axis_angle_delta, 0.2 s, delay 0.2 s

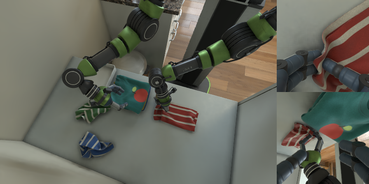R 546 -304 183, -42 45 -79, -65 -75 -8, 50, tips 0 -34 145, 12 33 147, -12 33 147. L 450 -129 13, 1 2 -100, 55 84 2, 0, tips 0 7 139, 12 -10 143, -12 -11 143. Base. Camera 709 -109 831, -32 -20 -93, -43 90 -5

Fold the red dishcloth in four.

right position: 0.0 0.0 0.0; gripper: 5.0; thumb: 0.0 0.0 0.0; index: 0.0 -0.1 0.0; middle: 0.0 -0.1 0.0
left position: 0.2 0.5 0.0; rotation: 0.51 -0.86 0.00 0.5; gripper: 0.4; thumb: 0.0 0.4 0.4; index: 0.0 0.0 0.2; middle: 0.0 0.0 0.2
base: 0.0 0.0 0.0
